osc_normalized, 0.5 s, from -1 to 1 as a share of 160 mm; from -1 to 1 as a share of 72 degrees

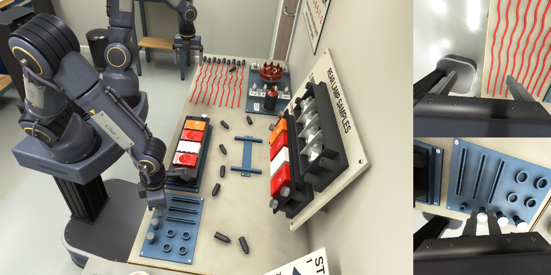R 407 -248 42, 0 0 -100, 50 -87 0, 21. L 229 459 130, 0 0 -100, 99 16 0, 104. Base. Camera 681 -679 773, -22 71 -67, 95 31 2

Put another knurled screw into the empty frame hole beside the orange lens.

[-0.024, 0.174, 0.420, 0.000, 0.000, 0.035, 1.00, 0.000, 0.000, 0.000, 0.000, 0.000, 0.000, -0.89, 0.000, 0.000, 0.000]
